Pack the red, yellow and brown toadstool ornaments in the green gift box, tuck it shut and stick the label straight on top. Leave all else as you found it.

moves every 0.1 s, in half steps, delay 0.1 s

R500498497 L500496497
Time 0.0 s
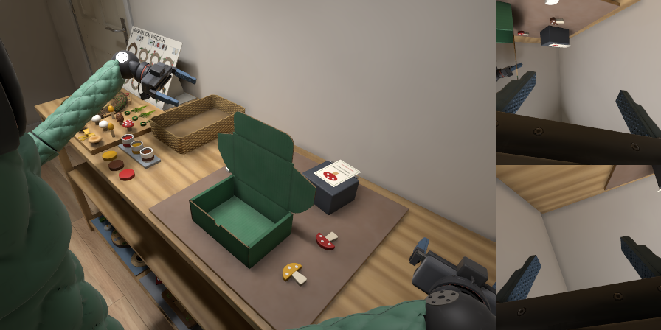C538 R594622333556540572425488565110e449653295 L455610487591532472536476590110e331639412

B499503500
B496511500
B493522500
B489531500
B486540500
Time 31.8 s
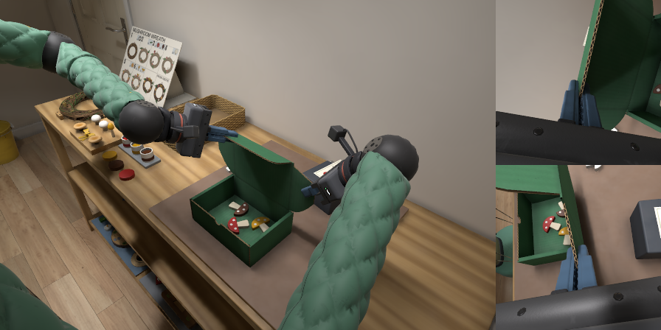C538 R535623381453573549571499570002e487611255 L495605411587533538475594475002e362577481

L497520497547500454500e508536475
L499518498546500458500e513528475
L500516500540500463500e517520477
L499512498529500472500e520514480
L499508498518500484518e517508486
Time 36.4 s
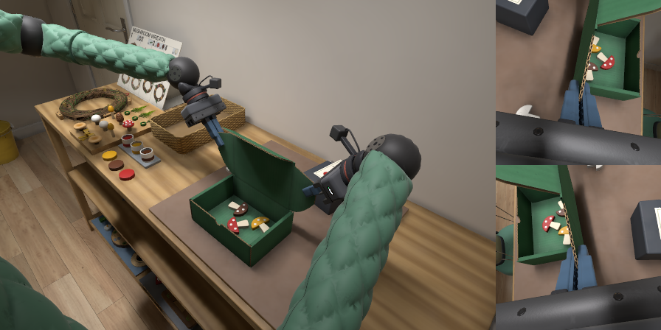C538 R535623382451573548570500571002e488611256 L486623430549573452430500429002e340567495

R497498500500502500500 L497498497500498500500
R493498498500512500500 L496498493500488500500
R489498496502524499500 L494498490500476500500e501496502
R483498493502538499500 L491498487500464500500
R481498490500548500500 L490498482501454502500
R478498493500552500500e438538474 L490498479501448502500
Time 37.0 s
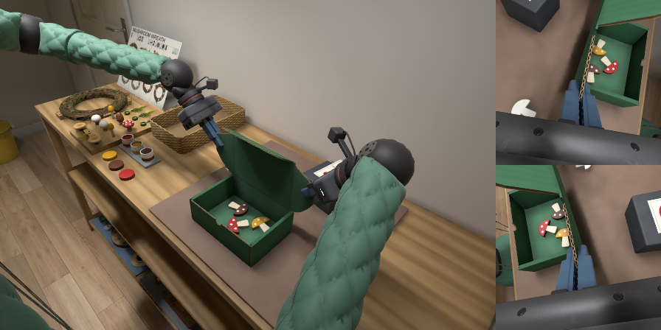C538 R534623380463573557584500554002e480615248 L485623429558573464447500415002e337567496

R478498496500554500500e436540481 L492500478500446500500
R476498497502554499500e437538485 L494500478500446500500
R476500497502552499500e434540491 L497500479500446500500
R476500500502552499500e430544502 L500500479500448497500
R474500501503552497500e428546512 L502500477500448497500
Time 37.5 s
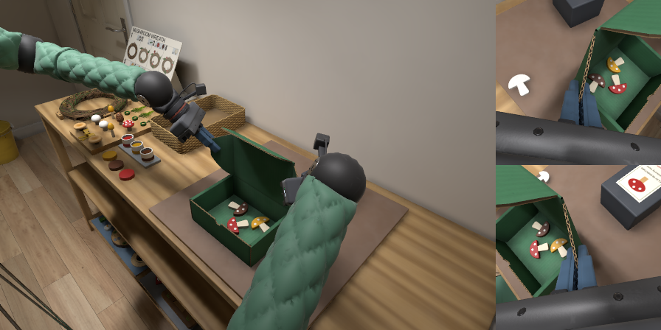C538 R529623379496573568600499506002e460625243 L483623424568573498495501400002e337586487

R474500501504552499500e423550521 L502498477502448496500
R474502501506552498500e417554532 L502500475502448496500
R473502502509550495500e406556541 L502502475503450492500
R473504502512546495500e397556549 L500502476504454489500
R474504501513542494500 L499502477505458488500
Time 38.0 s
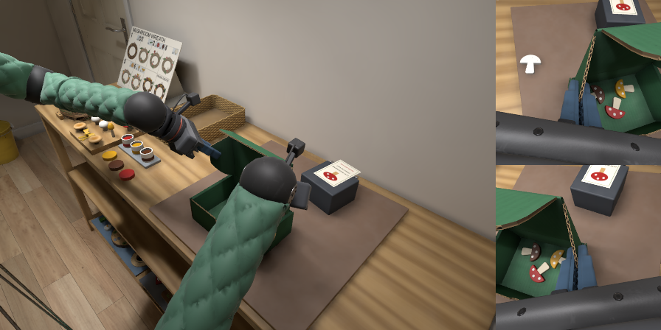C538 R523624378532569565590498457002e435640251 L483624418565568534544503410002e347603471

R477506501515536493500 L499504480507464486500
R477508501518532490500 L499506480507468483500
R477510498521530487500 L496506480510470481500
R475514492524524485500 L492510478514476477500
R477518488528514481500 L489514478519486473500e505520475
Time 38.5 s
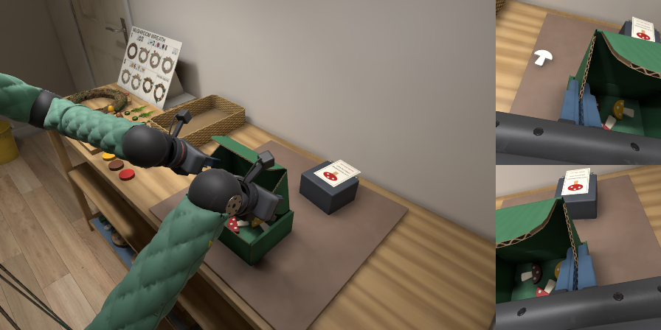C538 R517626378559555560571500430002e402648263 L483626413559554560571501430002e353614456

R480522486527508476500 L486518481523494472500e497512487
R481526484527504474500 L484522482526498472500e493510492
R483528486526500472500 L486522483527502474500e490508495
R485528486526498472500 L487522485527502474500e493506495
R487526488522498476500 L488520489524502476500e496504495
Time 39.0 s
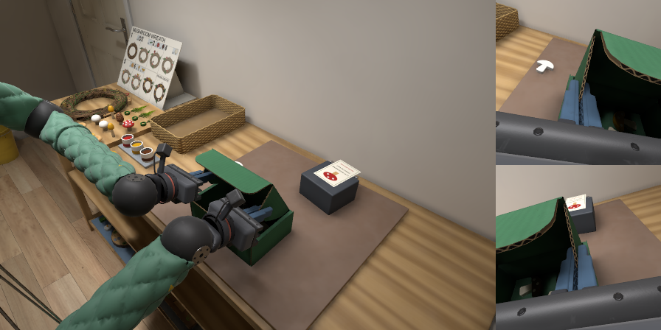C538 R513632375571522567568503427002e382644254 L479632408565523572574498433002e352616454

R489520491517498480500 L489516491520504483500e499504498
R492512494509500489500 L492506494511504491500
L496500495
hold
hold
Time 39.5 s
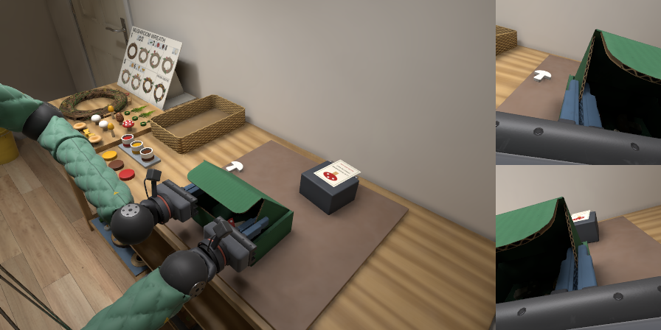C538 R512636373572506569569503428002e380642250 L478636407568507573573498432002e351617454

L499496498499502498514
hold
hold
L497496500500500500500
hold
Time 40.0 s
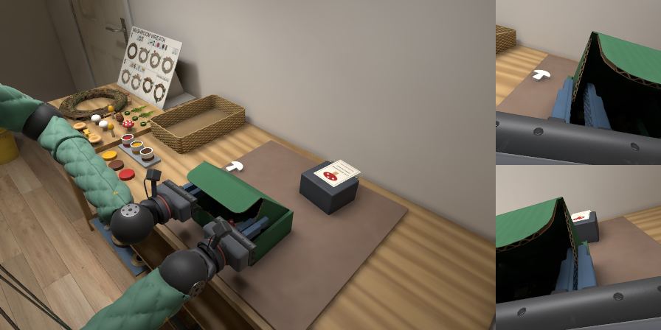C538 R512636373572506570570503428002e380642250 L478636407568507573573498432016e351617454

hold
L489496491
L476494476
L462492462500502506500e492506497
L452488454499508517500e490500506
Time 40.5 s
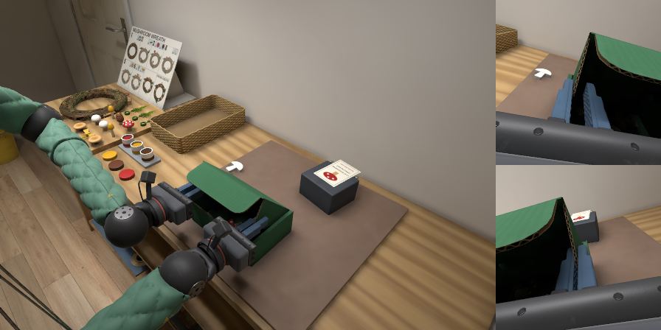C538 R512636373572506570570503428002e380642250 L475635403568508573573498432016e350618453

L451476450498518531500e486486523
L454460450495532544500e487466546
L466446455496542551500e497446561
L479440460501548550500e512432566
L496436464503550550531e535416565
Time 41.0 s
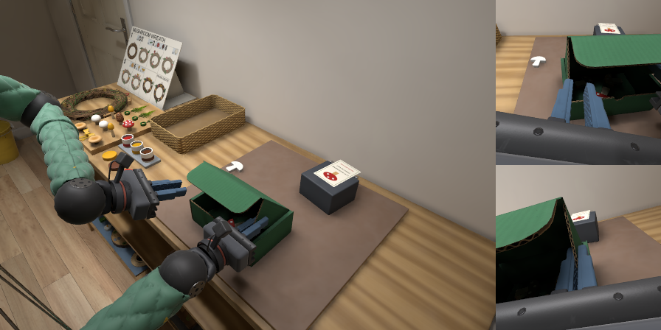C538 R512636373572506569569503428002e380642250 L463625389578539549543522413016e349608465

L514434467508550552500e557402559
L533438474512546553500e578392544
L548446485516542555500e591388529
L559458492518538558500e602386515
L558472497518534561500
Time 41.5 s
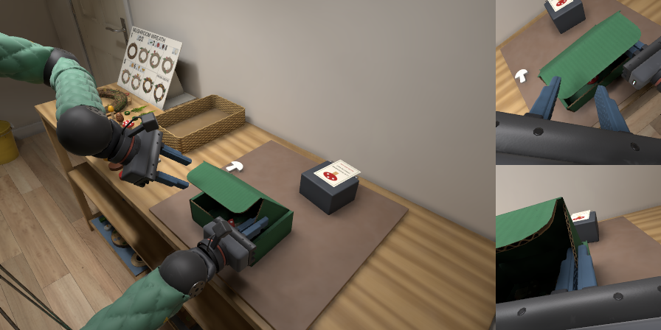C538 R512636373572506570570503428002e380642250 L473611384564572526487543411047e371579475

L557482501514532562500
L551492504508530562500
L541502502504532557500
L533510501498532552500
L520520501494524539500
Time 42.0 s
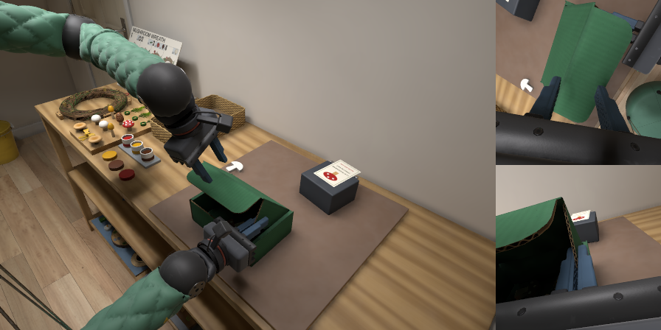C538 R512636373572506570570503428002e380642250 L487610384524595519440529426047e391561468

L511528504496516522500
L504534505497508508500
L502536506
L502534506
L501530504
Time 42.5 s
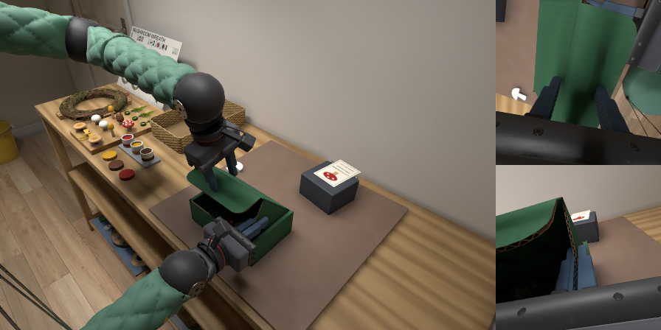C538 R512636373572506569569503428002e379642250 L490620385514598515432520430047e393564466

L500520503
L498512501
hold
hold
hold
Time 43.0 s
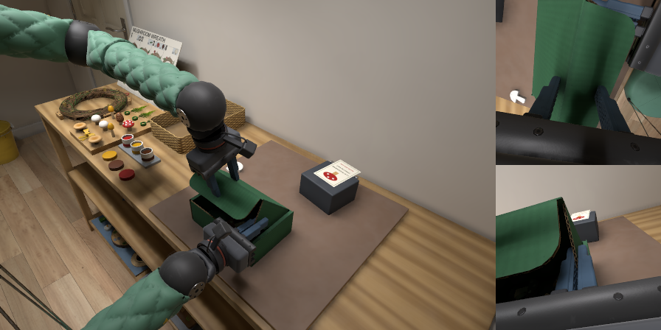C538 R512636373572506570569503428002e379642250 L490622386515598515432521430048e392565465

R499496498498500501514
hold
hold
R498496501
hold
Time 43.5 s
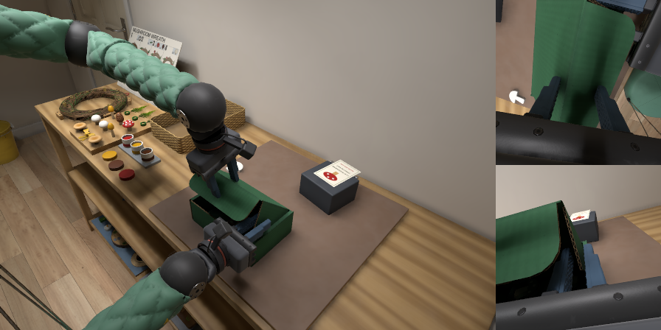C538 R512636373571506570570503428016e380642249 L490623385515598515432521430048e392565465

R497496500
hold
hold
R488496489
R472494474
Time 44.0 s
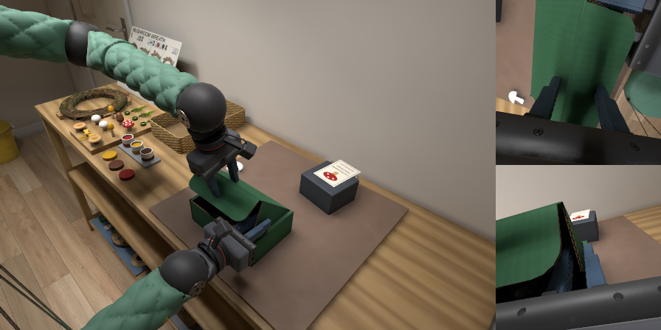C538 R511636372572507569569503428016e379642249 L490623385514598515432521430048e392565465

R467494452494500502500 L497498500
R475494432488500508500
R509484428478502517484
R555470442465506527500
R577460482461502534500
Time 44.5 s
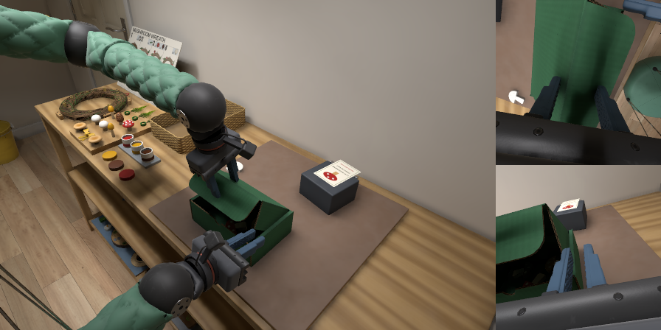C538 R509634358571523567569500427016e376636237 L490623385515598515432521430047e392566465

R570454529460492537500
R552456563463484537500e727510540
R533468585467474539500e730492552
R521482598470464539500e725474559
R511500599475458538500e697462565
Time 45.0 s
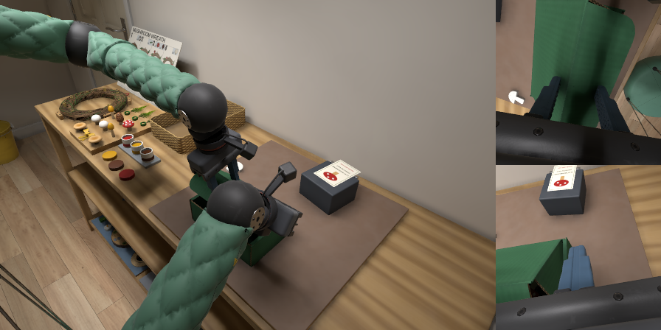C538 R526625373541569560580504441000e437636245 L490623386514598515432520430047e392566465

R507512600476454537500e676458578
R503534592479448537500e644460584
R502552588480442535500e622464595
R503572577482438534500e602468602
R504584560482440531500e580474602
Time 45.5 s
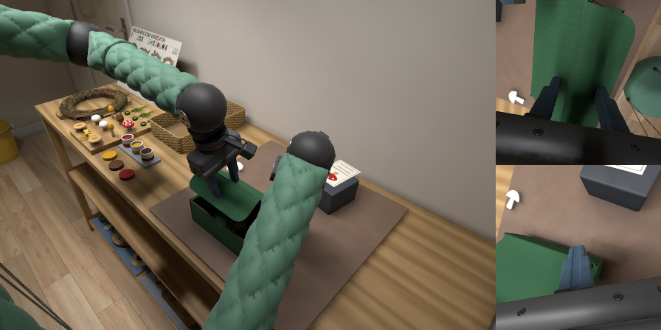C538 R529637398485585550595526484000e474626267 L490623386514598515432521430047e392565466

R502576536485450526500
R495554512487462519500
R486530493494478511500
R480508483498492504500
R478498477
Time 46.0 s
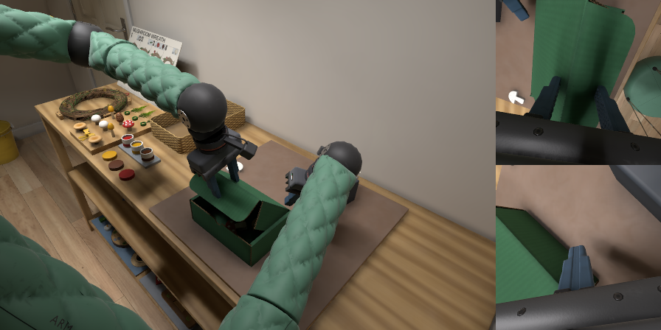C538 R527651401459584534591541509000e482623277 L490623386514598515432521430047e392565466

R479496479
R485498486
hold
hold
hold
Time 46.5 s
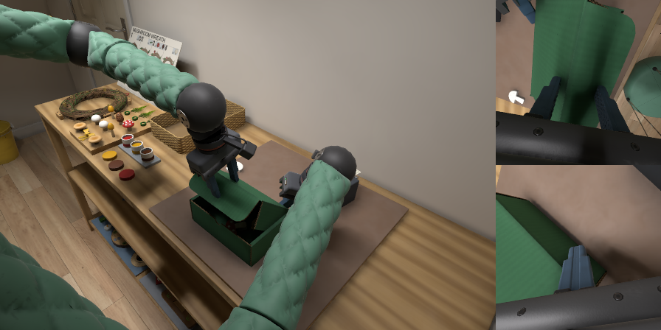C538 R525651398459585534591541509000e481623273 L490623385515598515432521430047e392565466

hold
hold
L501508504
L507520508
L508526509
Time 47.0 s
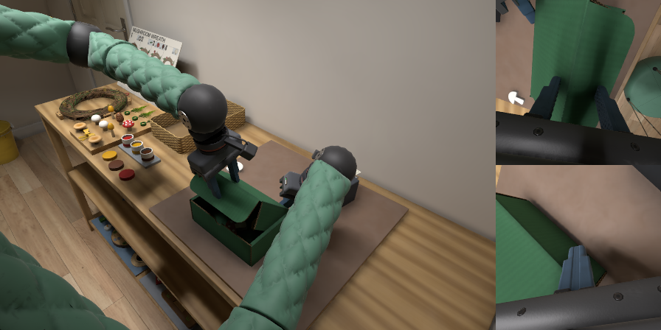C538 R525651398459585534591541509000e481623273 L491625386514598515432520430048e392566465

L508528509
L504530507
L501528504e503510492
L498530501500500500497
L496532498
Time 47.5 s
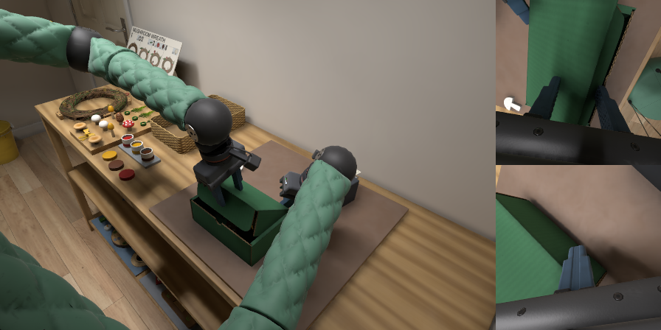C538 R525651398459585534591541509000e481623273 L492632387514598515432520430048e392568464

L493532495502500499508
L490530495502500499522
L488528492502500499500
L487524488503500497500
L484520485505500496500
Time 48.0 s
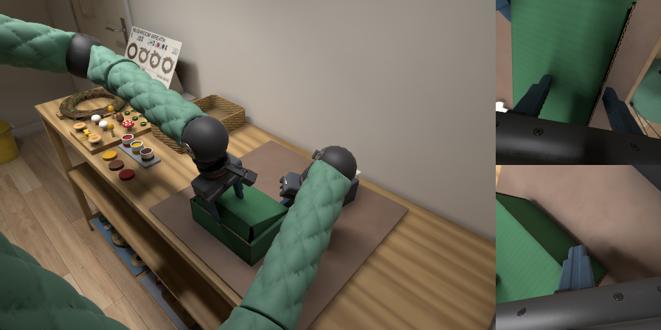C538 R525651398459585534591541509000e481623273 L490641385516597517432523430070e391573463

L484520485505500496500
L488522489
L492522494
L496522498
L497518500
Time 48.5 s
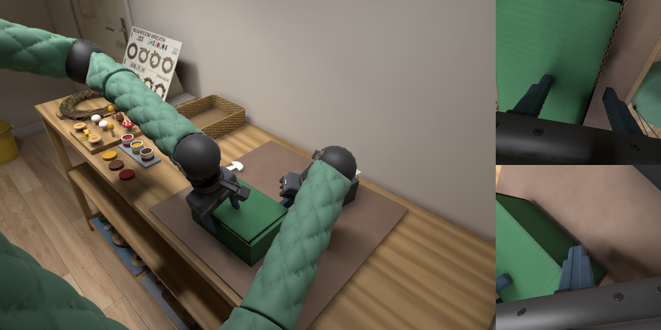C538 R525651398459585534591541509000e481623273 L488647383518597519433526431070e390576461

L497510500
hold
hold
R508482512 L493484495
R520466523504502502500 L489458494497498500500e505484506
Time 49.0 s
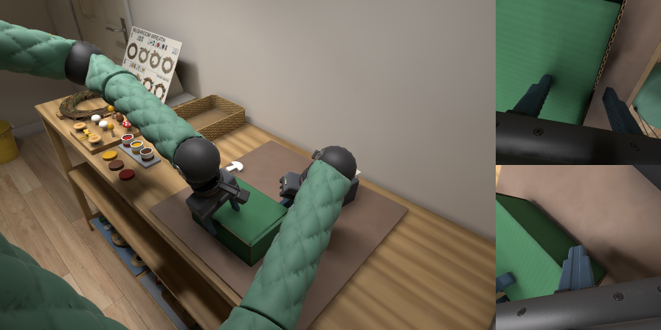C538 R525650399459584534591541509000e482623275 L488647383518596519433527431070e390576461

R530464522525506508500 L487436503495484494500e493484517
R534468515547508512500 L487428519490468488460e477496522
R536470505561510516500 L491438548483452480460
R541468499568512521530 L494448576479438473460
R549468492566512528500e444544543 L499468588476434473460
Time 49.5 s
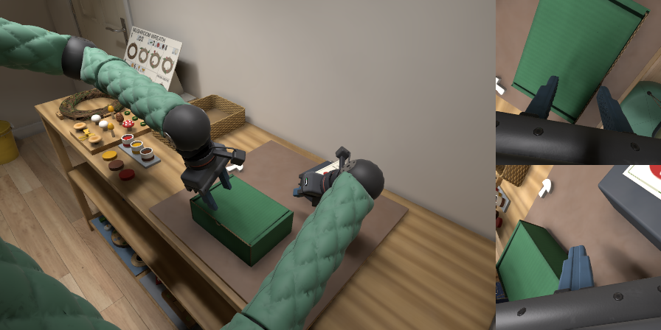C538 R536641402454556569586545521000e472630277 L486631393526595515466524409032e379578470

R557466490560512533500 L504484584475434474468
R576468493545510546500 L504494575475438474500
R594472498525506560500 L504498566476444476500
R600484514497504564500 L503500550482458482500e457534500
R601496529473500560500 L500500537487470488500
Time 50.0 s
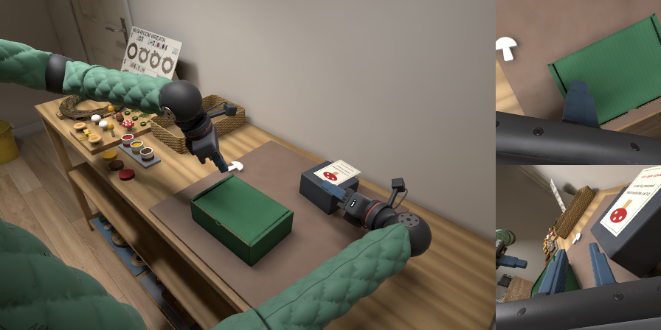C538 R559635402447508585562572531030e476630295 L488629412539591511521503402000e361590473

R598506543456500554500 L499496520
R587514552450502546500e609402583 L497496505499496498500
R569516549452504536500e598400577
R562516544457506529500e585398583
R547514539463506524500
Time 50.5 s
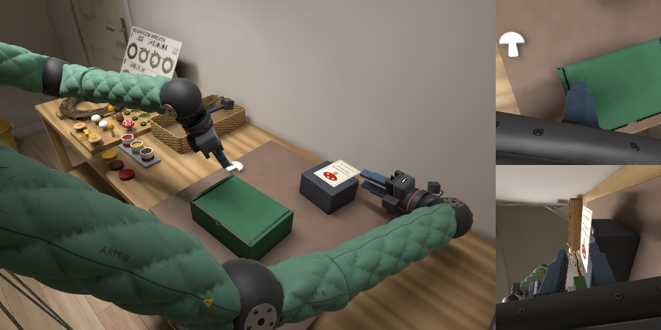C538 R582640415443517581524597496030e501607313 L488629415540591511527500404000e359591474

R529510533472506519500
R512506526482504513500
hold
hold
hold
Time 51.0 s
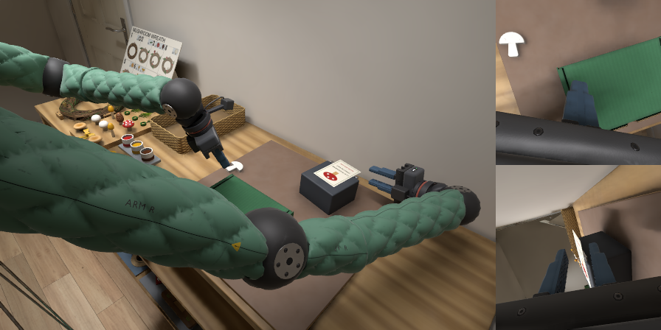C538 R588642420443522579513597482030e507599322 L488629415540591511527500404000e359592474

R494494500
R490496506
R480500517
R474502525
R472502529
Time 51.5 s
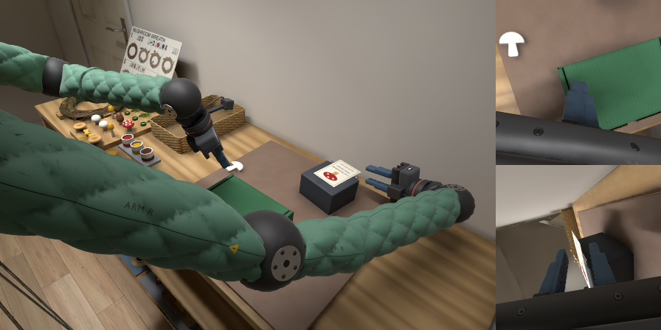C538 R585643424443522579513597482030e505600323 L488629415540591511527500404000e359592474

R471502530
R471502528
R476500521
R487498509
hold
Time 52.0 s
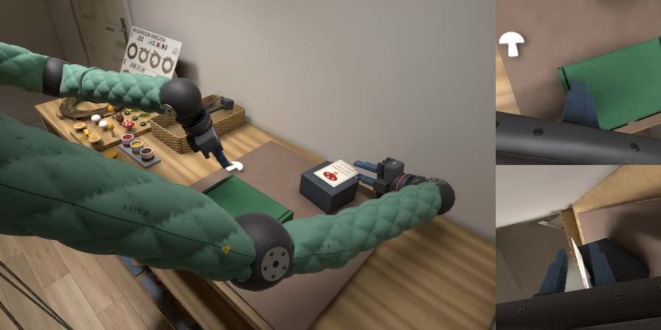C538 R580644430443522579513597482030e502603325 L488629415540591511527500404000e359592474

hold
R496494498500500500470
hold
hold
R494496500
hold
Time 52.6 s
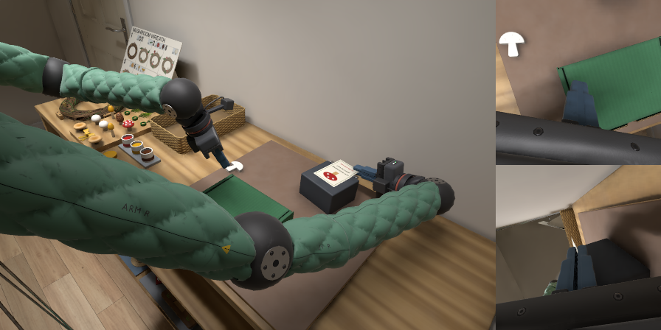C538 R580644430443522579513598482000e502603326 L488629415540591511527500404000e359592474

hold
hold
hold
R494480500
R493460498499502498500
R490448495499506498500
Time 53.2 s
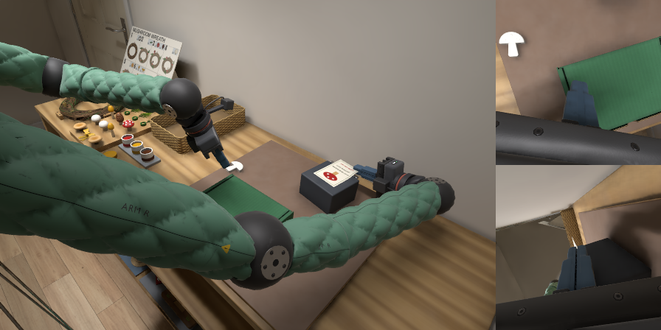C538 R580642430443522579513597482000e502604324 L489629415540591511527500404000e359592474

R485450492497510500500
R466462482491516502500e477538443
R448476474488522505500e462552419
R440482464488524505500
R433482460485526505500
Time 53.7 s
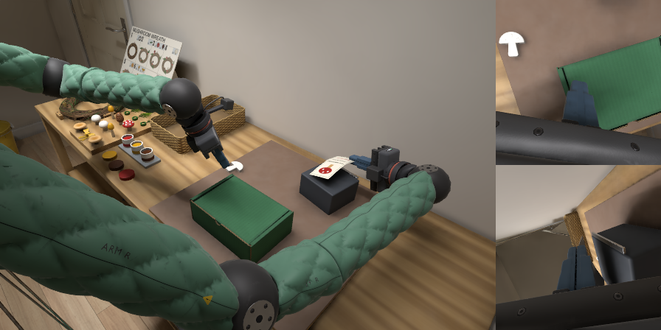C538 R571633426454528584508596472000e492618302 L488629415540591511527500404000e359592474

R422482456484528506500e429558424 L497498500
R418484451485530505500e419558430
R412486444484534503500e423546411
R411482440483538502500e428532398
R407484435485540497500e424526399
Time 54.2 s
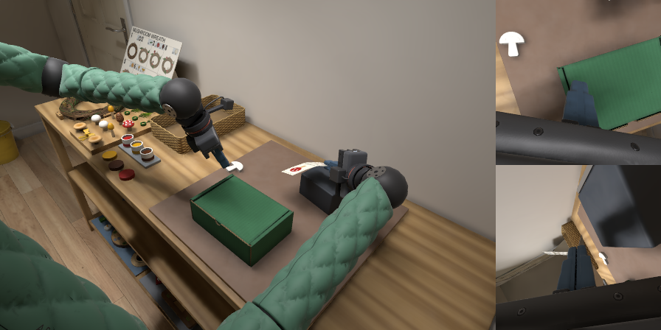C538 R550629413479541589494590457000e470631274 L488629415540591511527500404000e359592474

R406486434488540495500e409526407
R408490434495542491500e388532425
R408494437501546486500e356544447
R411502437506548482500e341540450
R416508440514550480500e341522442
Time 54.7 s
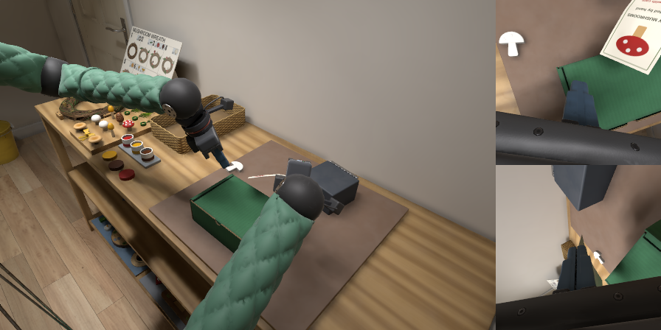C538 R528626397515547587483588455000e444638255 L488629414540591511527500404000e359592474

R424516449521546479500e342512452
R432520455524542479500e332514483
R440528464524540482500e323514515
R451532474524536485500e331512543
R467534483516526488500e373510549
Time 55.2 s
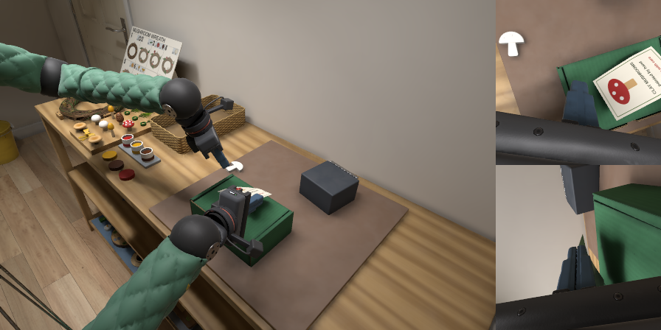C538 R507632383561523576486597482000e387643249 L488629415540591511527500404000e359591473

R481534493509514495500e429506537
R496528498504506499500e476504521
R499526498
R499518498
hold
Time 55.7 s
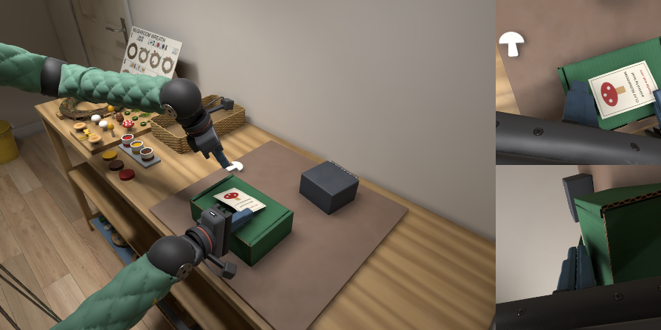C538 R504640381569516571489599489000e377643253 L489629415540591511527500404000e360592473

hold
hold
L499498498
R499498496 L509504487
R499498493 L525512473
